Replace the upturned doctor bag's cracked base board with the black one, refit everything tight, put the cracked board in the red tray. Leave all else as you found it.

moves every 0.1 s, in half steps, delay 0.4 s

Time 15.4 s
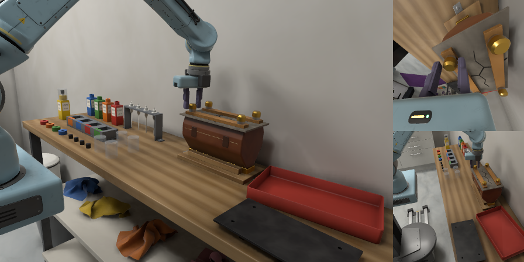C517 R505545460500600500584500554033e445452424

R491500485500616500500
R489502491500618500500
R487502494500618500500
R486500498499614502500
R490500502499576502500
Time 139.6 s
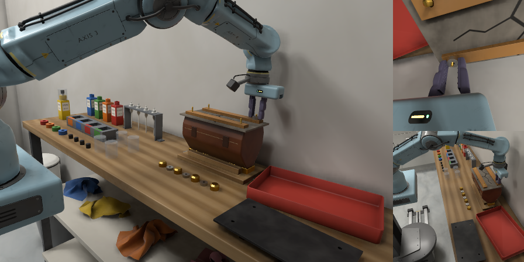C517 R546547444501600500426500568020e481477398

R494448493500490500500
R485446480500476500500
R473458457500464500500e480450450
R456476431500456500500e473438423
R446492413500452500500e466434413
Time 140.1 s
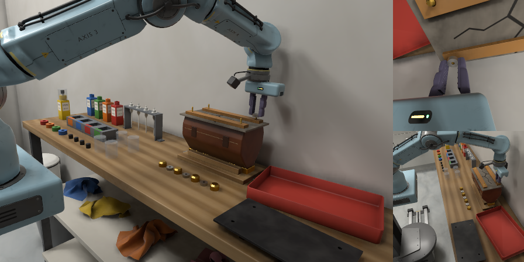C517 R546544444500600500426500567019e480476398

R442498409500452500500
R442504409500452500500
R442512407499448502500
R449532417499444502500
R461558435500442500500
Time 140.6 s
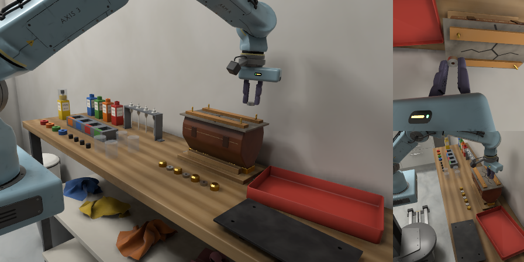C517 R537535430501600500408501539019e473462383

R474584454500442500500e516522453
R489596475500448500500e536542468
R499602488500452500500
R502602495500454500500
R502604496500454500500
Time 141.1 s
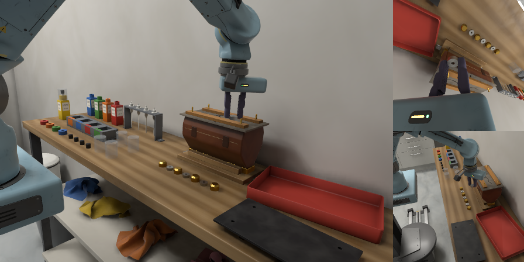C517 R524540409500600500400500495019e465452365

R503602497500454500500
R501588498501460498500
R502566496501470498500
R502546496500482500500e519536495
R501536498500492500500
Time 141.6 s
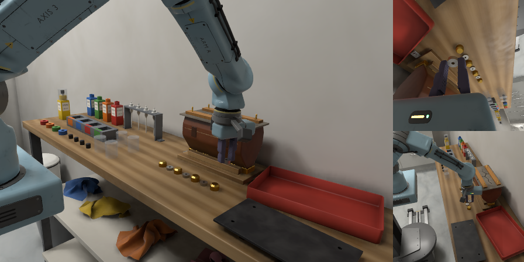C517 R521570403500600500417500445019e476466360

R500524500
hold
hold
R500502500500500500516
hold
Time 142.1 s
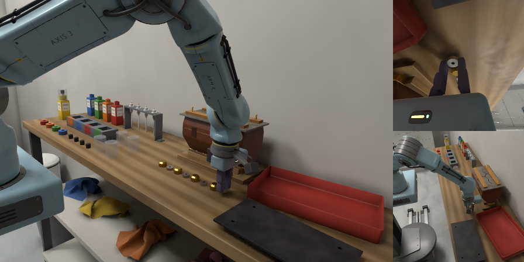C517 R522587403500600500433500426019e483478359

hold
hold
R500496500
R499480497
R497460497
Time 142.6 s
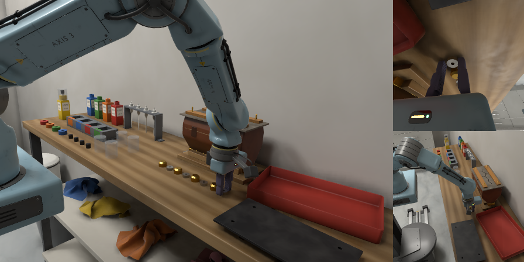C517 R521588403500600500433500426029e484479360

R497434497
R498414499
R498400499
R498396499e457444488
R500396500e459450489
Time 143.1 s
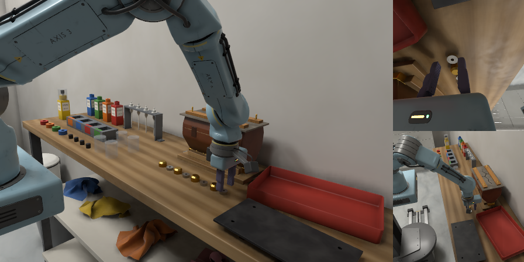C517 R521584402500600500433500426036e482476359

R498396504e459452495
R496402514
R495408531
R490428557
R486452581
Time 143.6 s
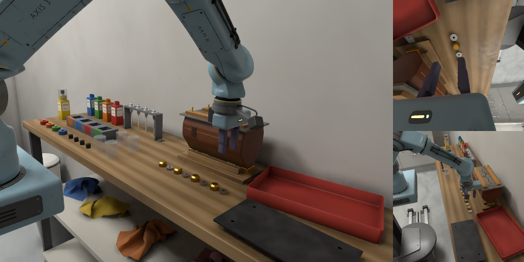C517 R521557402500600500433500426036e471460356

R484478596
R484494602
R483508598
R485520583e524524550
R492540558
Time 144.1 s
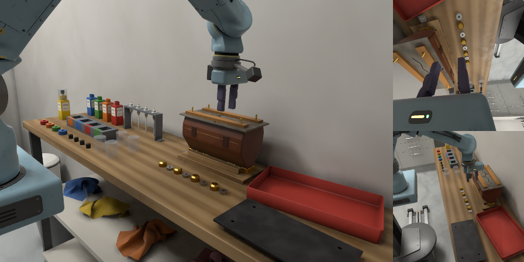C517 R519536414500600500433500426036e464452363

R496558533
R500560515
R503546508
R503526503
hold
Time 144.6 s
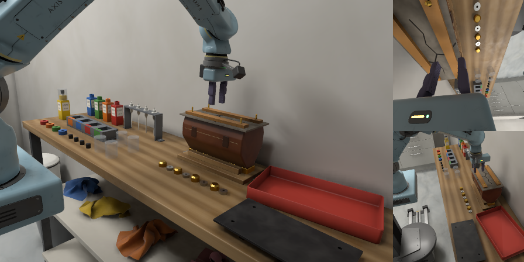C517 R516539437500600500433500426036e469457378

hold
hold
R502500501500500500464
hold
hold
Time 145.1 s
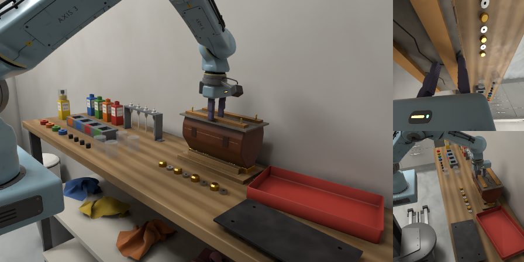C517 R516549440500600500433500426036e473461380

hold
hold
hold
R498498499
R498484499
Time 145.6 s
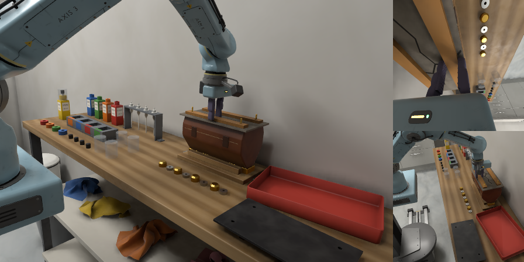C517 R516549440500600500433500426023e474461380

R498468499
R499456497
R496452498500502500500
R481454505500514500500
R462458512500528500500
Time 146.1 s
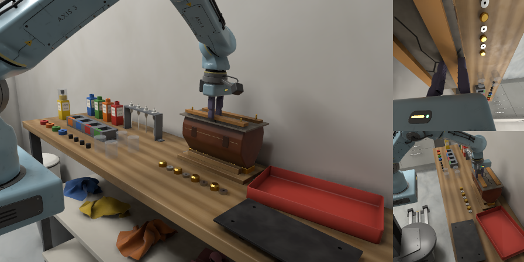C517 R516547440500600500433500426022e473461380

R434474521500548500500e463464510
R412490527500566500500e454458519
R400498533499572502500e433448543
R398500534499576502500e419446556
R400500533500578500500e424456550
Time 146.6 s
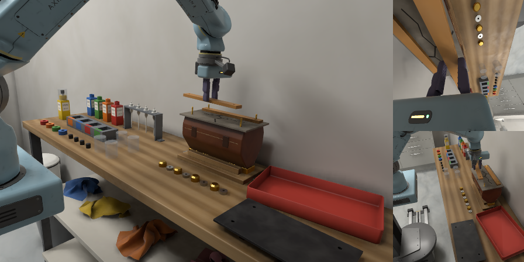C517 R510535442500600500422500437022e466454380

R403500532500578500500e434466536
R403502532500578500500e442474533
R405506533498576499500
R411526529500572500500
R426552524499560502500
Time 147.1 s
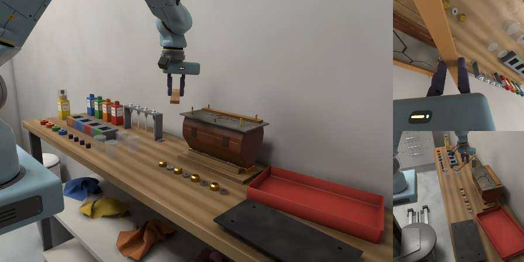C517 R483535451500600500400500503022e449441391

R449578517499544502500
R474596510500524500500
R492602503500510500500
R499606502
R502606501
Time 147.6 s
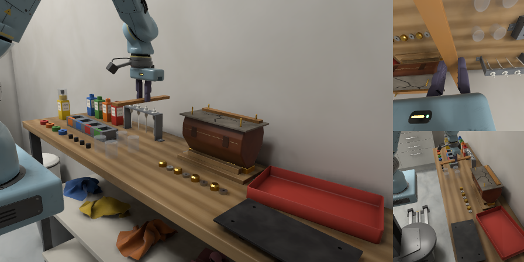C517 R460543459500600500422500562022e437437401

R500604500
R500592500
R500570500
R500550500
R500536500
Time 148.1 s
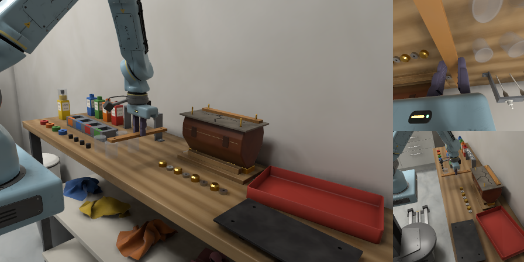C517 R458572460500600500426500567022e446449417

R500522500
R500508500
hold
hold
R500504500500500500513
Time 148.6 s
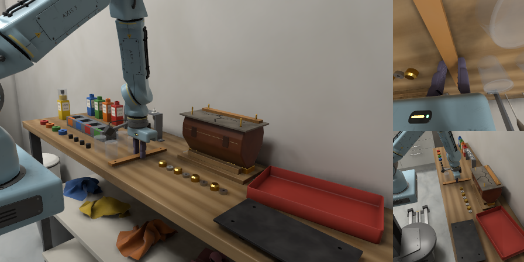C517 R458587460500600500426500567022e450460429

hold
hold
hold
R500494500
R497478501
R497458503500498500500
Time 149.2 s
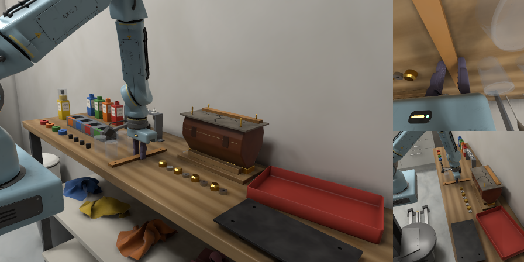C517 R458588460500600500426500567025e450461430

R496432500500484500500e494456449
R497414497500472500500e493446431
R498402495500466500500e487444425
R495398496500464500500
R497396497500462500500
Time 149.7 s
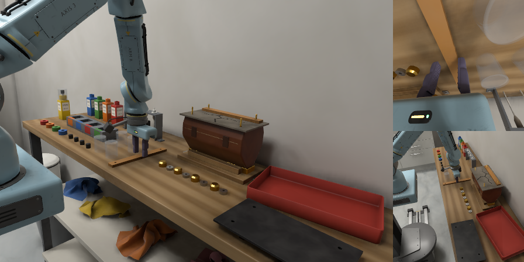C517 R458584460500600500426500567036e449458428

R500398496500462500500
R513400495499460502500
R529408493499456502500
R559428495499454502500
R583454495500454500500
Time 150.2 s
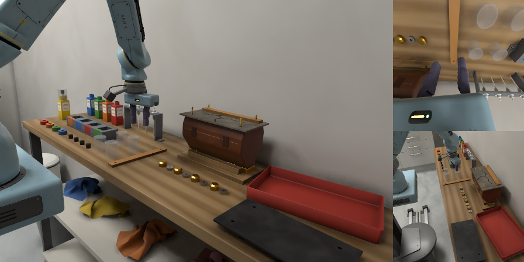C517 R457557459501600500409501541036e444443408

R600480496502458501500
R605494496502460501500
R606500496500462500500e568540490
R606500496500464500500
R606500496500464500500
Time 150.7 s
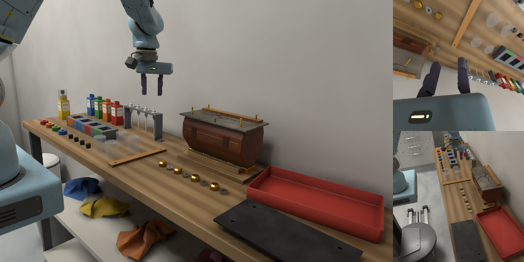C517 R469536457501600500400501501036e442438395

R606502496500464500500
R608502497500462500500
R606502496501462498500
R597508497501464498500
R585520496500464500500
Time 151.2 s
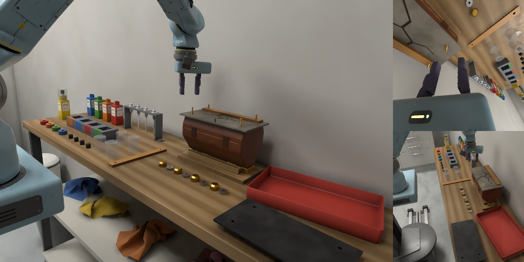C517 R497535456500600500406500466036e459449393

R558542497500466500500
R534560497501470498500
R516558503501482498500
R508544506
R502524505
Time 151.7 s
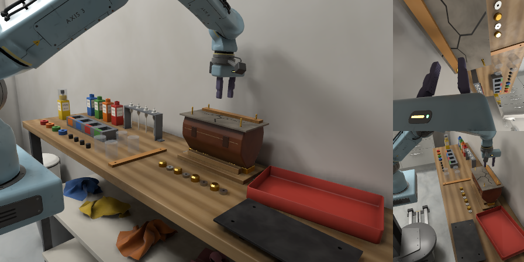C517 R524537454500600500423500436036e473464395

hold
hold
hold
hold
hold
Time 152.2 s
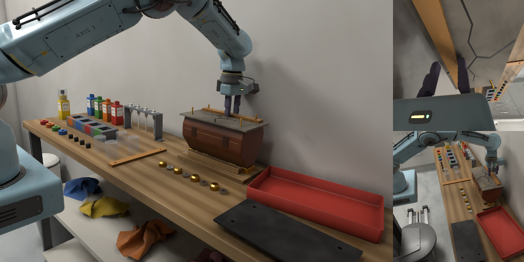C517 R530550455500600500433500426036e478472397

hold
R500500500500500500464
hold
hold
hold
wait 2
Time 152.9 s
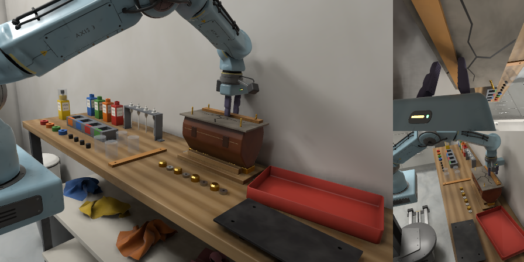C517 R530549455501600500433500426034e478472397

R500492500
R500476500
R500460500e494488493
R498454499
R488454497499508502500
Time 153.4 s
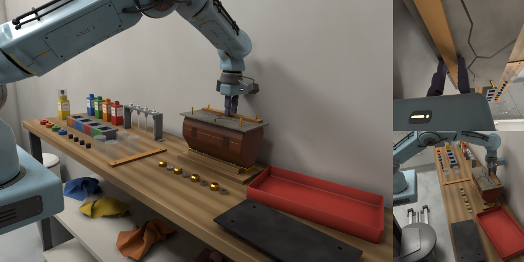C517 R530549455501600500433500426022e478472397

R470456498499520502500
R443464497500538500500e456442496
R415482495500558500500e430422506
R396494494500572500500e420420509
R394500493500576500500
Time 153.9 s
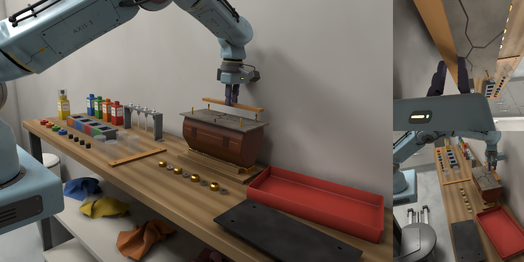C517 R529540454500600500431500428022e476468396

R395500491499578502500
R392500492499578502500
R392502492498578499500
R394504493498580499500
R399516495499576502500
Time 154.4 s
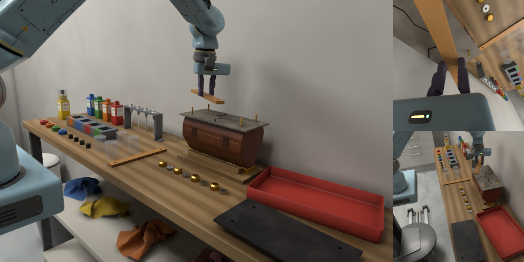C517 R506535453500600500403501474022e458449396

R413542495499568502500
R435570493500552500500
R462592497500530500500
R485602500500512500500
R497608501
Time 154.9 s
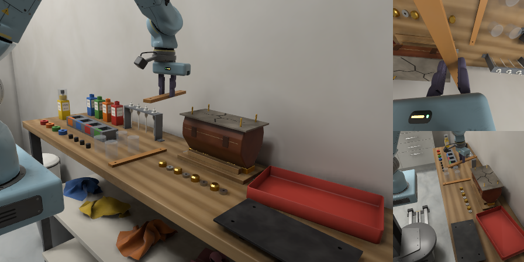C517 R477536452500600500411500546022e439437398

R500608500
R500610500500500500500
R502598501
R500578500
R500556500
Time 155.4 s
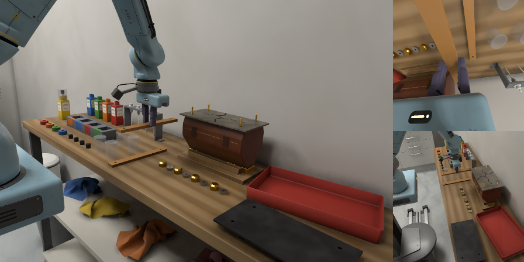C517 R467561451500600500426500567022e444443409

R500540500
R502524501
R500510500
hold
hold
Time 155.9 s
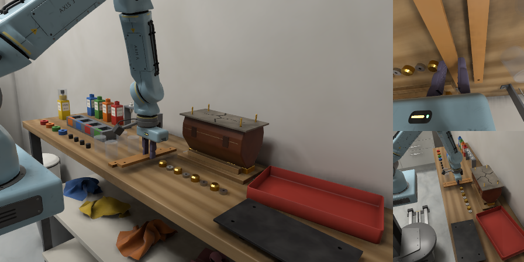C517 R467585451500600500426500567022e453458424

R500504500500500500510
R500504500500500500507
hold
hold
R499490502
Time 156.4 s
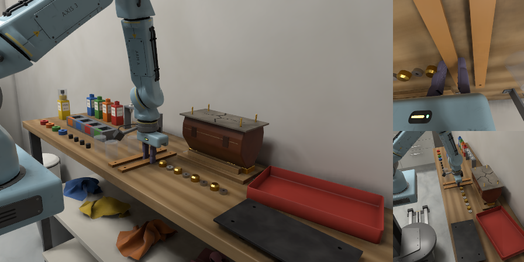C517 R467588451500600500426500567022e453460425

R497474503
R496464498500492500500
R495472487500472500500
R497478472500448500500
R497476457500426500500
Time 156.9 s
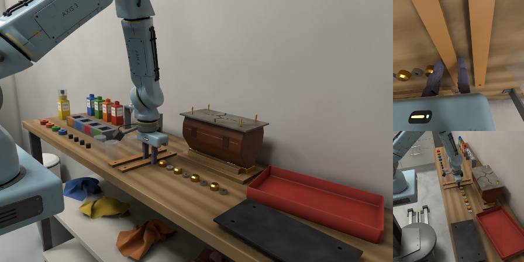C517 R467587451500600500426500567030e453460425

R498472449500408500500
R501476448499400497500e518478434
R515480456502398490500e507480449
R537484470507400479500
R543486486509416474500
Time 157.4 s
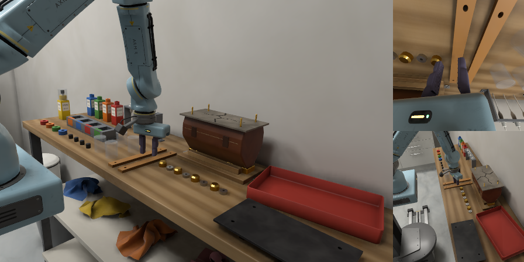C517 R466579444500600500404500528030e453453416

R530490500511452481500
R519492506510474487500
R515494506508480491500
R513492510509482489500
R516492507509482489500e454504554
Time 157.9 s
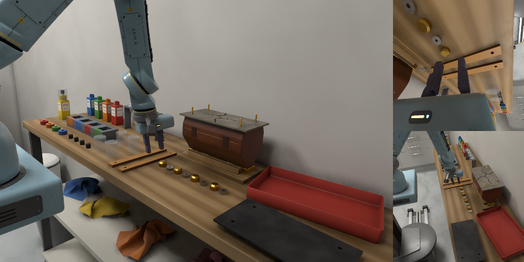C517 R473574436513599509418516446030e451447408

R518490510510480487500e472504534
R528484506516486483500e477506527
R541474511526492476500e479508528
R553464512533496471500e489508519
R560456509535500470500e502506505
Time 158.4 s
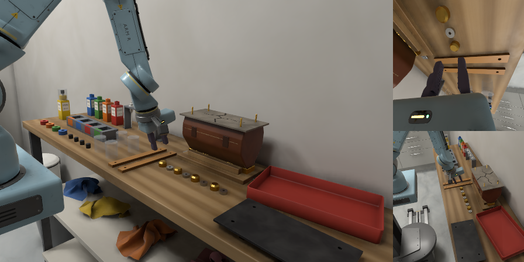C517 R477572438520596520432529433030e439447421

R560446509539500467500
R557440505539500467500
R557436503539502465500
R552434501539502467500
R547430497539500467500
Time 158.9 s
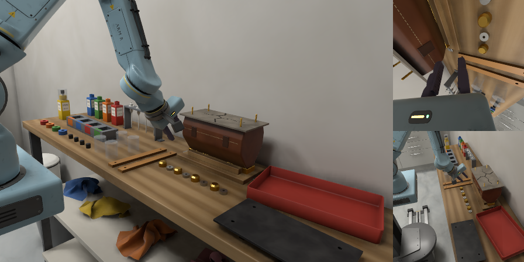C517 R490563441541579546447561441030e435448426

R546426490539500465500
R541426487539500467500
R534424482539500467500
R527430479537500470500
R519446482529498478500
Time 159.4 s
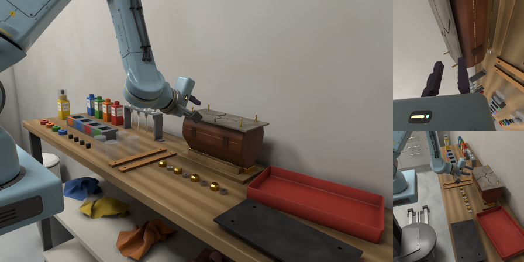C517 R504544440561541567473591469030e442448420

R512464488519498486500
R505482493510500493500
hold
hold
hold
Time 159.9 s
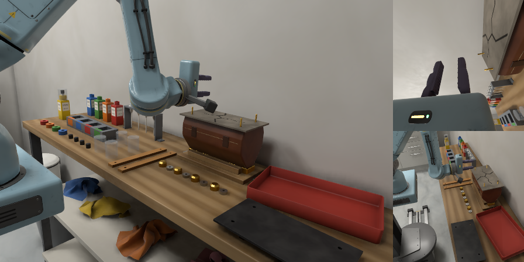C517 R511527435567503574499600497030e451448409

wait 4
R500522500
R498544499
R499564497
R498574495
R499580497
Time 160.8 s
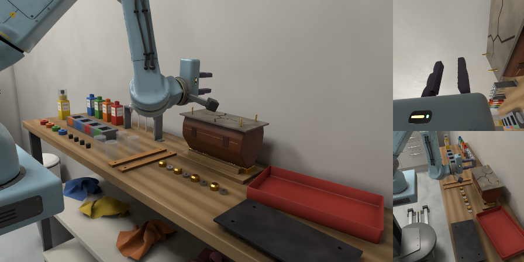C517 R512526435567500574500600500030e452448407

R502574501
R509556510
R517536521
R518514523
R516500518
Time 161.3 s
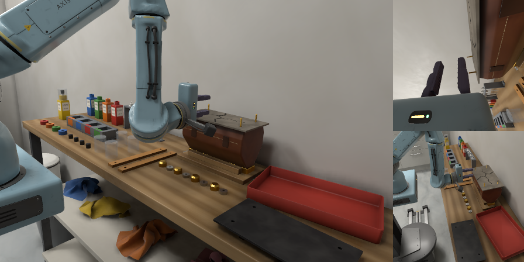C517 R511543434567500574500600500030e467462408

R509496510
hold
hold
hold
hold
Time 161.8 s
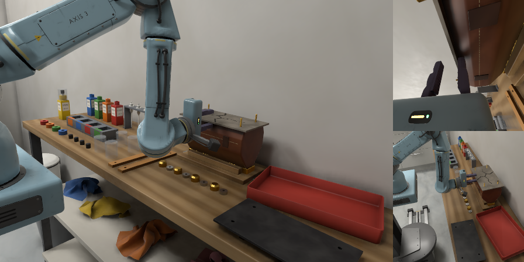C517 R515551438567500574500600500030e472471411

hold
R501500498
hold
R501500498
hold
hold
R500500500500500500470
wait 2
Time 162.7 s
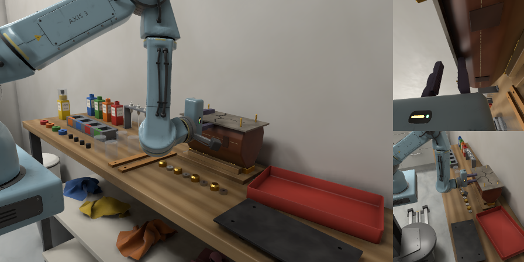C517 R515551439567500574500600500030e471471412

hold
hold
hold
hold
hold
R500490500
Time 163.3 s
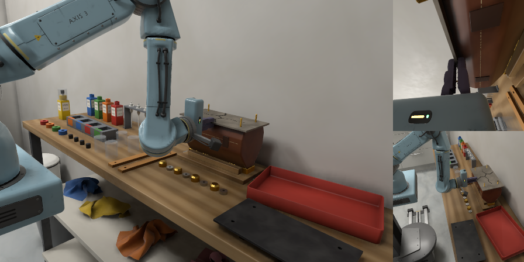C517 R516551439567500574500600500004e471471412

R500468500
R500452500e468460503
R500450500e466458503
R499462502e474470500
R501482498
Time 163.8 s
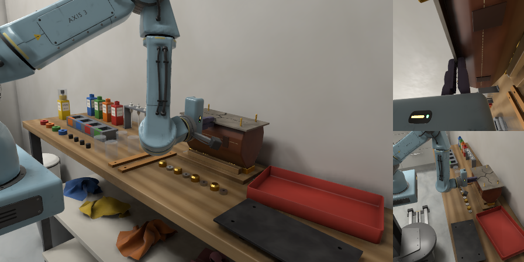C517 R516550439567500574500600500004e471470412

hold
hold
hold
R490498478503500499500
R482496451
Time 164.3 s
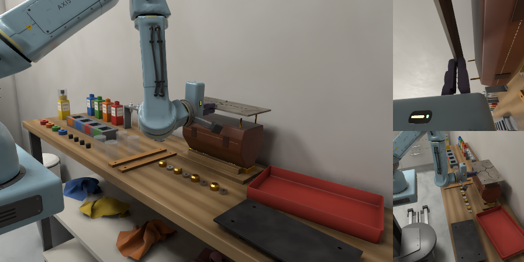C517 R516540439567500574500600499004e464461412

R475494422503500499500
R469498406503500497500
R467506396
R469516397
R473540407501500498500
R473566416501502498500
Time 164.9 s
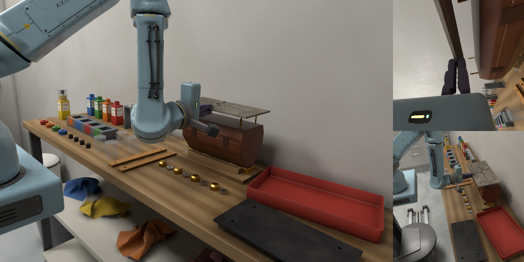C517 R512540429567499574500600501004e467460405

R471584433500502500500
R464594447499502502500e559604406
R458596456e548608395
R454594456499500502500e535612391
R451592457497498501500e524614406
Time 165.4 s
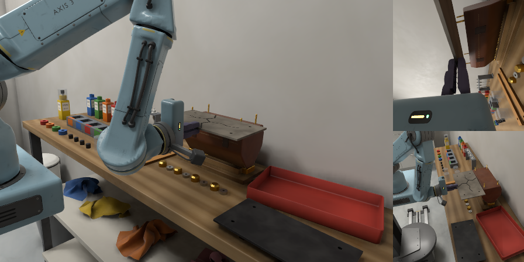C517 R503548403568497573502600502004e480470381

R451590461e515612421
R460578467499498502500e506596441
R472560475e501572459
R485538489e499542473
R495524496e498524484
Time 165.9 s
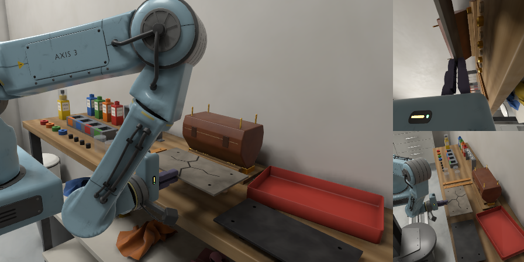C517 R491574390568499573501600501004e491500355

R500512500e499512493
Re501502498
hold
hold
R500500500500500500512
